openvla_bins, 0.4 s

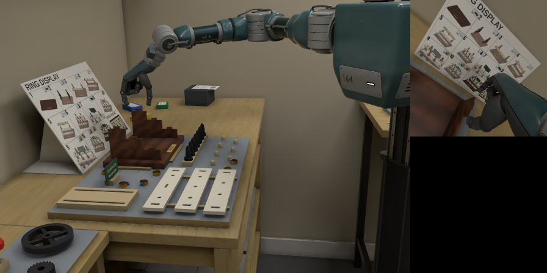R -219 -113 1432, 5 94 33, -98 -1 17, 39, tips 15 10 124, 15 83 125, 6 44 69, -10 40 61, -21 40 56. Base. Camera 478, -4 -95 -30

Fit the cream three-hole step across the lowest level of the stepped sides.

128 122 126 128 128 128 103 128 128 128 128 128 128 128 127 130 128 128 130 128 128 130 128 128 128
